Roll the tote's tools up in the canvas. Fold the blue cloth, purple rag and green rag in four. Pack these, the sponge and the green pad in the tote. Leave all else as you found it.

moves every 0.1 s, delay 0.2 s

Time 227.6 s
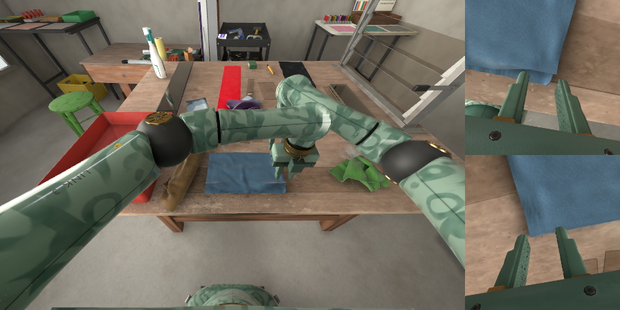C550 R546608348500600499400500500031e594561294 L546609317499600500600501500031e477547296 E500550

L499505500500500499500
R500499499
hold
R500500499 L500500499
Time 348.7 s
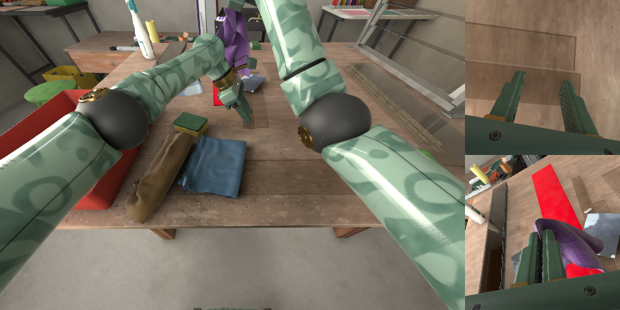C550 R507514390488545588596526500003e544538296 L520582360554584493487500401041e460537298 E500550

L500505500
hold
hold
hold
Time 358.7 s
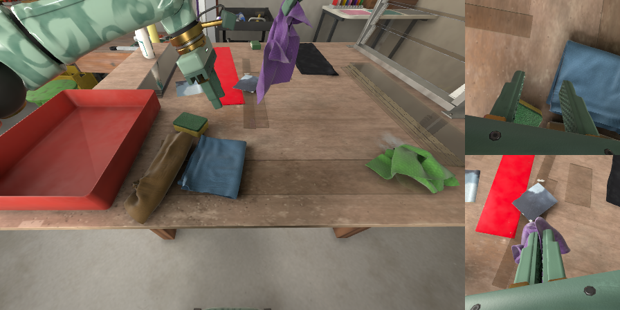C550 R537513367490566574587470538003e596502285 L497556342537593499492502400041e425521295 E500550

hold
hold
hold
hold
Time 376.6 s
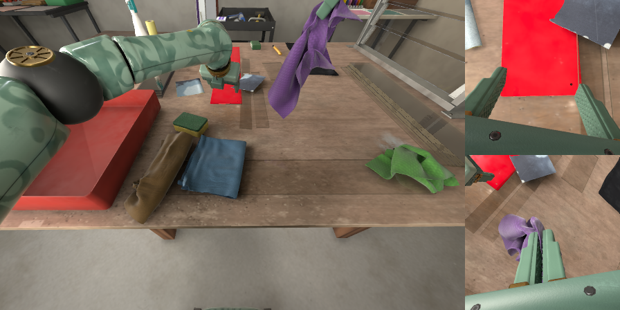C550 R553512352491577563560454565003e609502277 L498569387507579560597509478080e448524298 E500550

R519499483495489488500 L500489491497504504504
R519499483496489488500 L500489491497504504500
R519499483496489489500 L500489491497504504500
R519499483495489489500 L500488492497505504500
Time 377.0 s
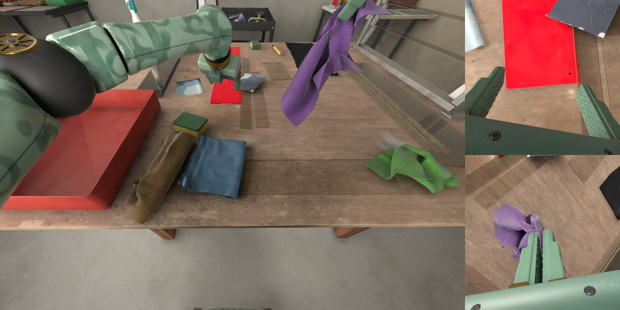C550 R561512345494582557541450576003e613501273 L498565384506582557595513471084e447521298 E500550

R517498484495489489500 L500489492497504504500
R514499487496491491500 L500491493497503503500
R511499490497494493500 L500494494498502502500
R506499494 L500496497499502501500
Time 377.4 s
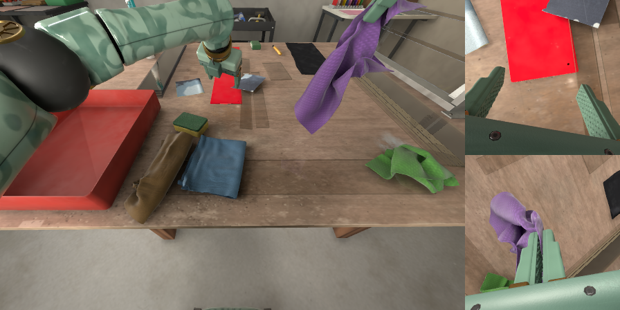C550 R568512339498586551521450584003e617501270 L498561381505585553592516465084e448519297 E500550

hold
hold
hold
hold
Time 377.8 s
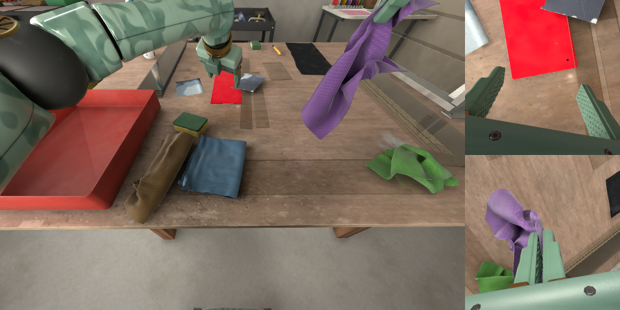C550 R569512337500587550517451585003e617501269 L498560380505585552591517463084e448518297 E500550

hold
hold
hold
hold
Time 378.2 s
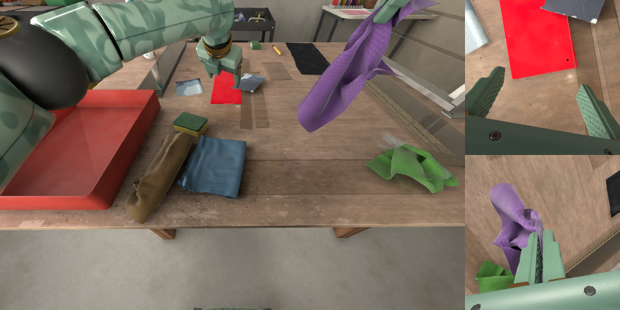C550 R569512337500587550518451585003e617501269 L498560380505585552591517463084e448518297 E500550

hold
hold
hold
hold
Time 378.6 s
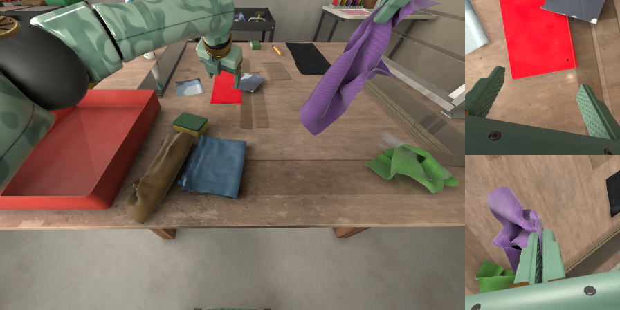C550 R569512337500587550518451585003e617501269 L498560380505585552591517463084e448518297 E500550

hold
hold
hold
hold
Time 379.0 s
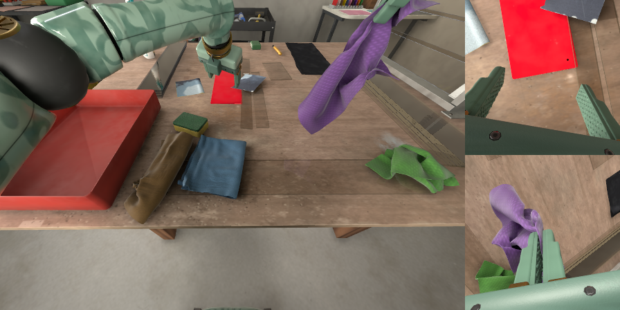C550 R569512337500587550518451585003e617501269 L498560380505585552591517463084e448518297 E500550

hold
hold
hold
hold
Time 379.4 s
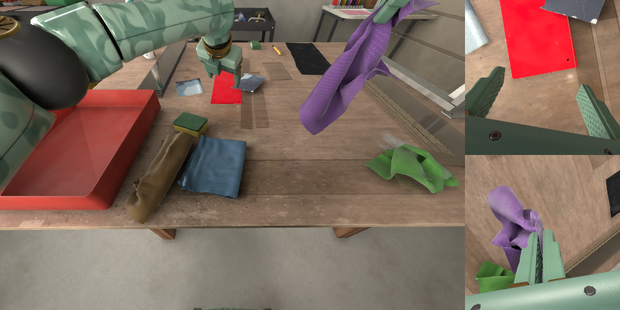C550 R569512337500587550518451585003e617501269 L498560380505585552591517463084e448518297 E500550

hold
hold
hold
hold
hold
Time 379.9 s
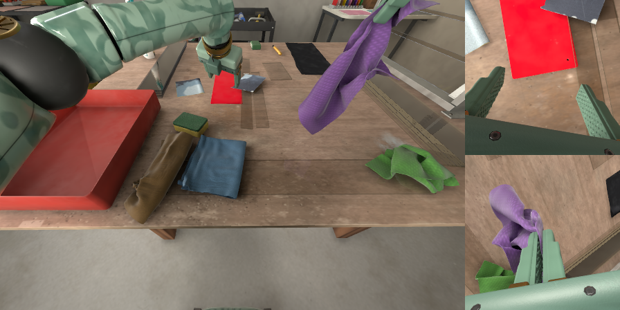C550 R569512337500587550518451585003e617501269 L498560380505585552591517463084e448518297 E500550

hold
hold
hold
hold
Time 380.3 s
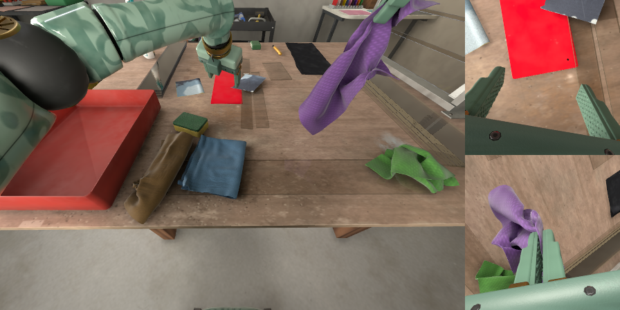C550 R569512337500587550518451585003e617501269 L498560380505585552591517463084e448518297 E500550

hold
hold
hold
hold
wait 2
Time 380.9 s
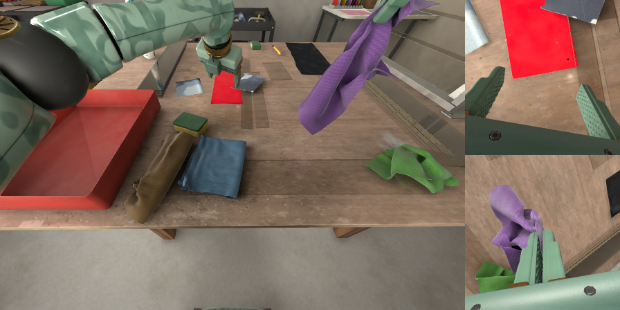C550 R569512337500587550518451585003e617501269 L498560380505585552591517463084e448518297 E500550

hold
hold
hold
L499499499
R499500499 L498499499 B500499500
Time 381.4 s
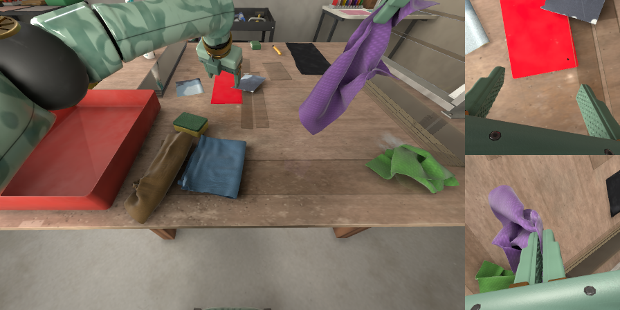C550 R569512337500587550518451585003e617501269 L498560380505585552591517463084e448518297 E500550

R498500499 L497499499 B500498500
R497499499 L497499499e497496499 B500496500
R495499499 L495499499 B500495500
R494499499 L494499500 B500494500
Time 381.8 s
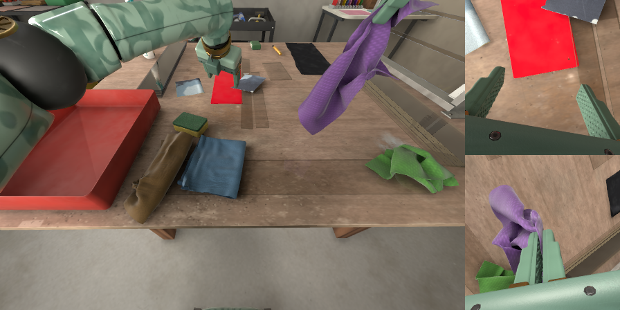C550 R569512337500587550518451585003e617501269 L497560380505585552591517463084e447518297 E500550

R492499499 L492500500 B500493500
R491499499 L492499500 B500492500
R490499499 L491499499 B500490500
R489499499 L489499499 B500489500
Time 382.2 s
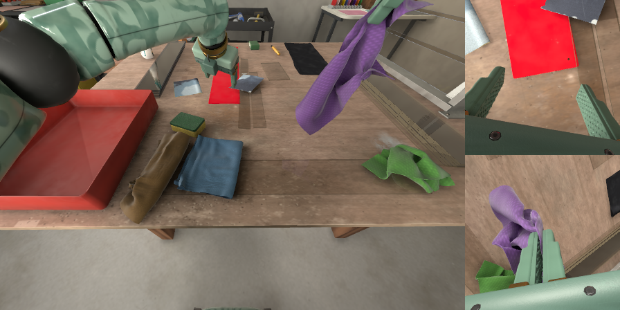C550 R567512337500587550518451585003e616500270 L495560380505585552591517463084e445517297 E500550

R489499499 L488499499 B500488501
R487499499 L487499499 B500487501
R487499499 L486499499 B500486500
R486500499 L486499499 B500486500
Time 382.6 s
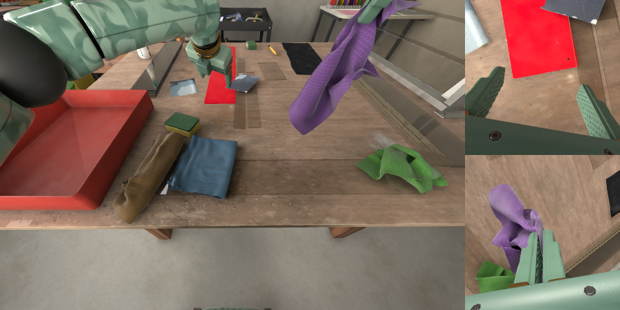C550 R562512337500587550518451585003e613498271 L491560380505585552591517463084e440517297 E500550

R485500499 L485499500 B500485500
R484499499 L484499500 B500484500
R484499499 L485499499 B500483500
R484499499 L484499499 B500483500
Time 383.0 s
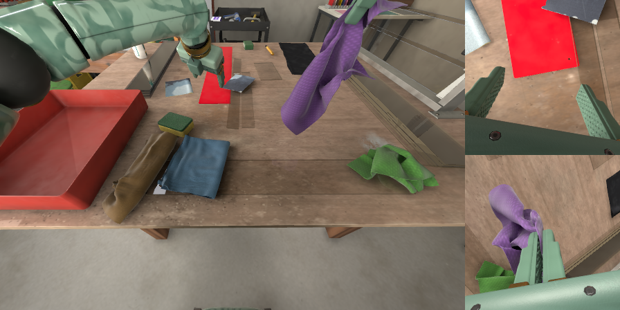C550 R556512337500587550518451585003e610497273 L485560380505585552591517463084e435517296 E500550

R483499499 L483499499 B500483501
R482499499 L482499500 B500483501
R482499499 L482499500 B500482500
R483499499 L483500499 B500482500
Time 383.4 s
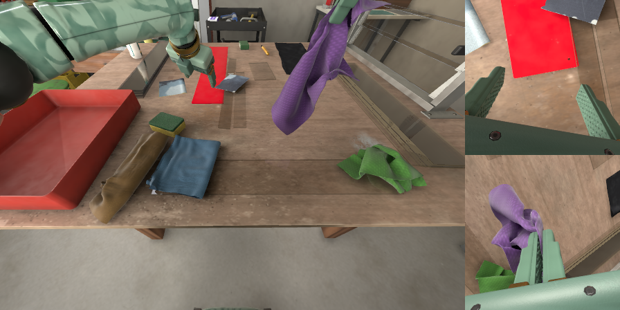C550 R550512337500587550518451585003e605495275 L478560380505585552591517463084e429517295 E500550

R484499499 L483499499e488496496 B500482500
R482499499 L483499499e488498496 B500482500
R483499498 L482499500e488500496 B500483501
R483499499 L483499500 B500483501
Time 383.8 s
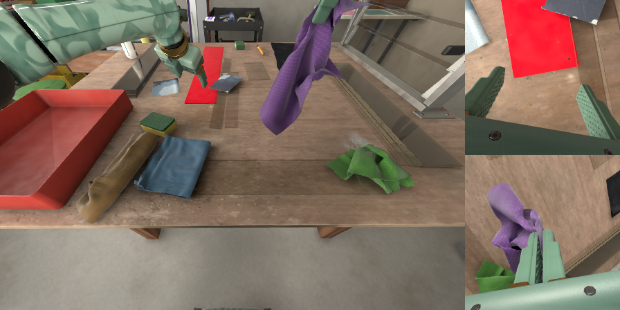C550 R542512337500587550518451585003e600493277 L471560380505585552591517463084e424517294 E500550

R483499499 L483499500 B501483500
R484499499 L485499499 B501484500
R486500499 L486499499 B500485500
R485499499 L485499499 B500485500
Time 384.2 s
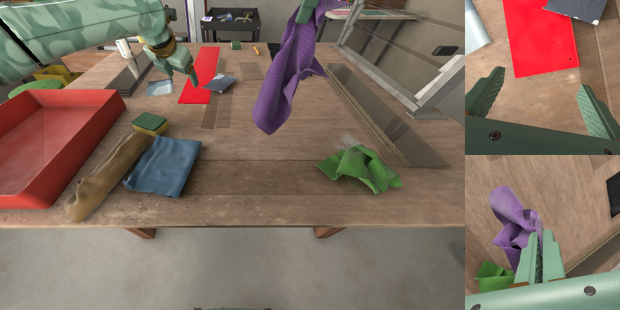C550 R534512337500587550518451585003e594491279 L463560380505585552591517463084e419518292 E500550

R486499498 L486499499 B500485500
R488500499 L488500500 B500486500
R488500499 L488499500 B500488501
R489498499 L488498499 B500489501
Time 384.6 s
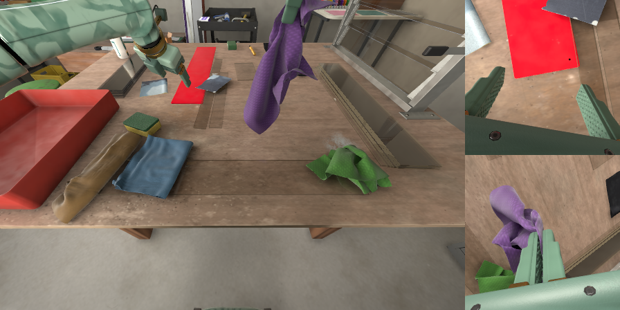C550 R528512337500587550518451585003e589490280 L457560380505585552591517463084e415519291 E500550

R489499499 L489499499 B500490500
R492500499 L492500499 B500491500
R493500499 L493499500 B500492500
R493499499 L493499499 B500493500
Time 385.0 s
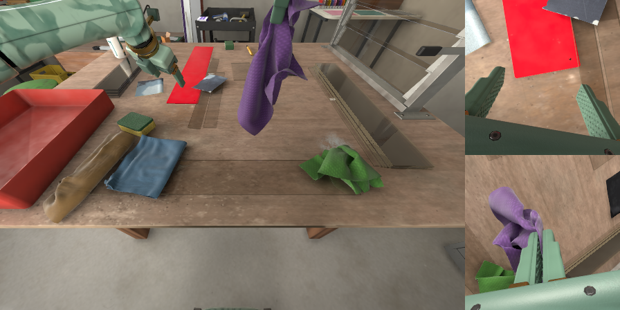C550 R525512337500587550518451585003e586489281 L453560380505585552591517463084e413519290 E500550

R495499499 L495499499 B500495500
R496499499 L496499499 B500496500
hold
R499499499 B500499500
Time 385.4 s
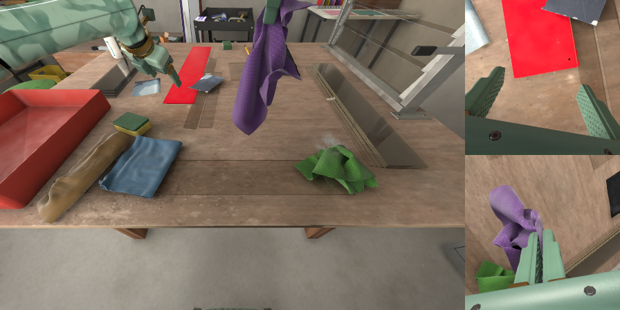C550 R522512337500587550518451585003e584489281 L450560380505585552591517463084e411519289 E500550

R499499499 L499499499
hold
hold
hold
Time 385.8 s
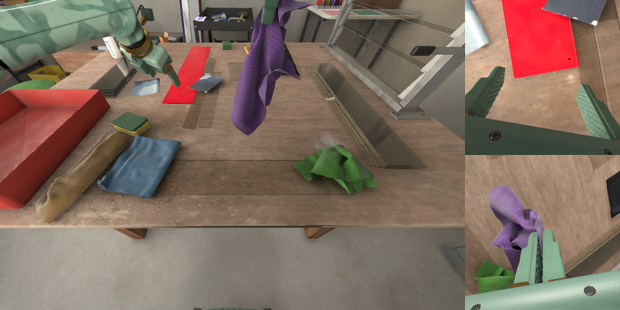C550 R521512337500587550518451585003e583489281 L450560380505585552591517463084e411519289 E500550

hold
hold
hold
hold
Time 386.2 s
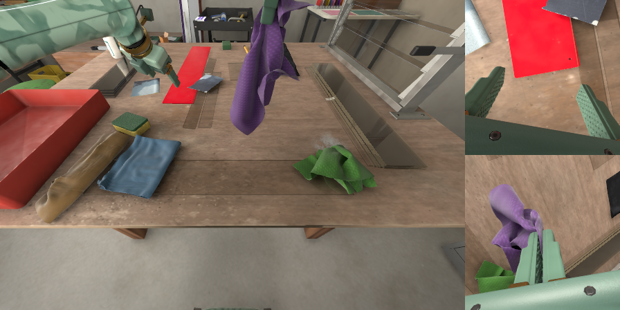C550 R521512337500587550518451585003e583489281 L449560380505585552591517463084e411519289 E500550

hold
hold
hold
L502500498499503501500
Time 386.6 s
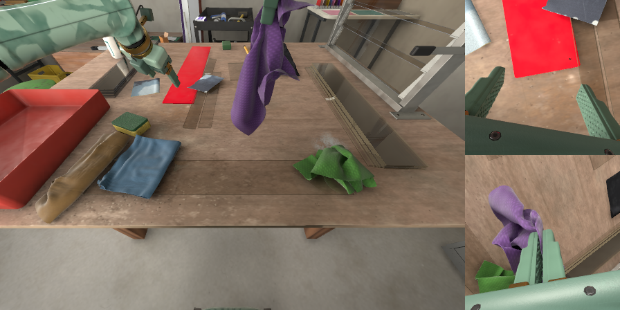C550 R521512337500587550518451585003e583489281 L449560380505585552591517463084e411519289 E500550

L505501496498507502500
L508503495496511504500
L509504494495514504500
L510504493494515505500
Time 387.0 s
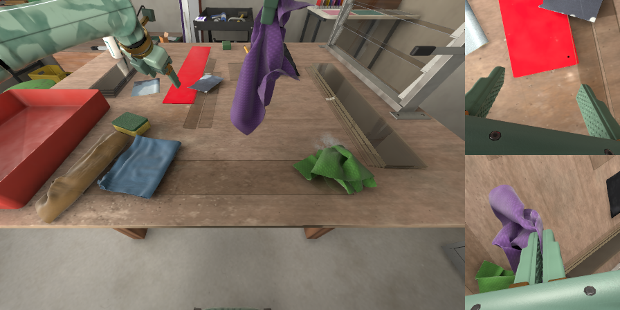C550 R521512337500587550518451585003e583489281 L450560379506586550589517459084e411520289 E500550

L510504492494515505500
L511504492494515505500
L511504493494515505500
L510504493494516505500
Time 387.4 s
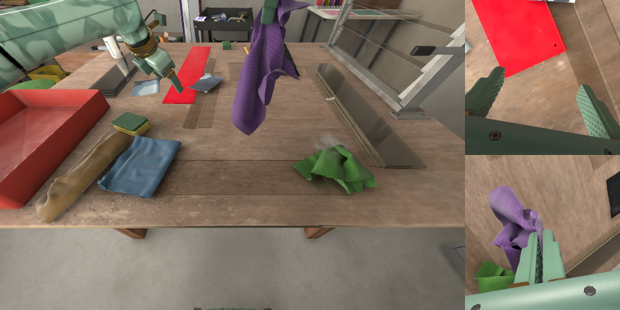C550 R521512337500587550518451585003e583489281 L455562376510591540576519437084e415521292 E500550

L510504492494516505500
L509504492494515505500
L510504493494515505500
L509504493494515505500
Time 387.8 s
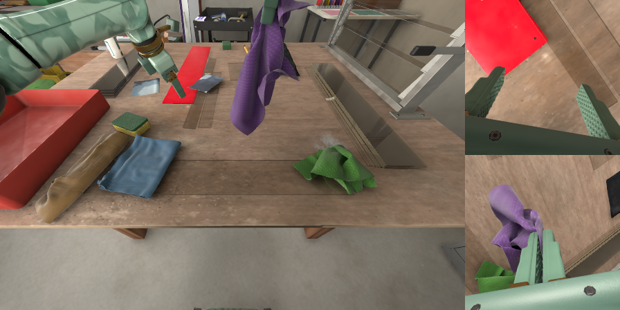C550 R521512337500587550518451585003e583489281 L459564374512595529558517420084e421522294 E500550

L509504492495515505500
L509504492495515505500
L509504493494515506500
L510504493494515506500
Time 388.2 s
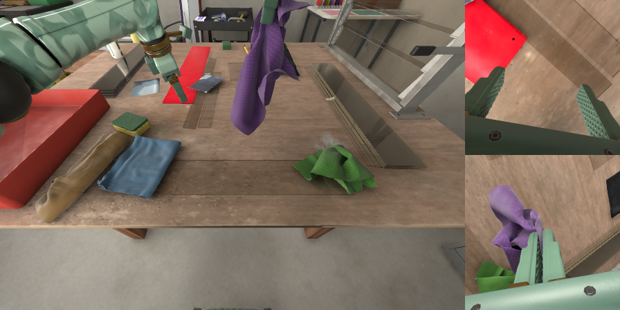C550 R521512337500587550518451585003e583489281 L462566371511597520541514410084e425523295 E500550

L510504492494515505500
L508504493494516505500
L507505493494516505500
L507506494495515505500
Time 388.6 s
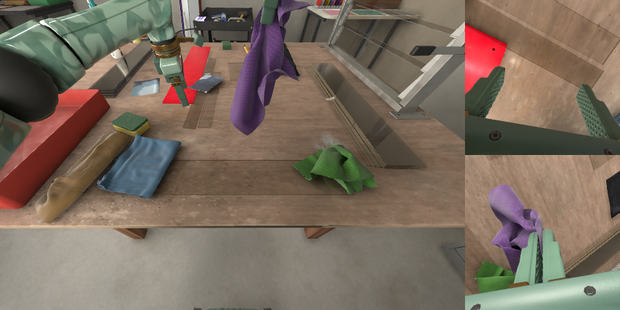C550 R521512337500587550518451585003e583489281 L466568368506599510519509402084e434524297 E500550

L507509494495513505500
L507516494497508503500
L507523494
L504523496
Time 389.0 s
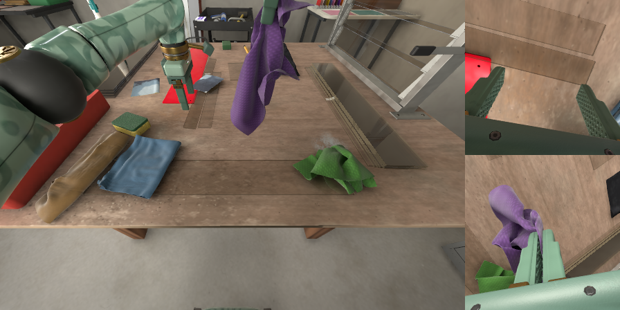C550 R521512337500587550518451585003e583489281 L470572366500600500495500400084e443526299 E500550

L503517497e495506500
L502508498e498501500
hold
hold
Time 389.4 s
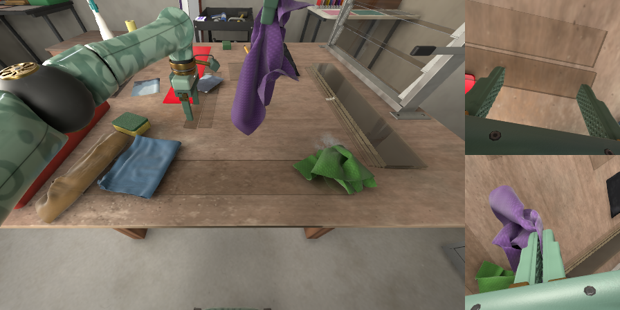C550 R521512337500587550518451585003e583489281 L471580364500600500494500400084e441530299 E500550

hold
hold
L500499499
L500500499
